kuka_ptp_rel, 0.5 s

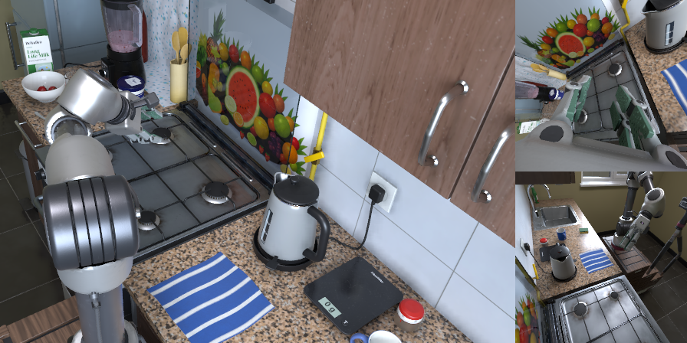R joints -74 -14 125 -49 47 -37, 553 293 387, 66 31 -69, -39 -64 -66, 45. Camera 82 -618 1088, 52 58 -62, 79 -60 11

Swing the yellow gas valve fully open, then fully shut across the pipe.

PTP_REL {A1 13.07, A2 5.98, A3 -3.52, A4 1.45, A5 -4.66, A6 33.26}
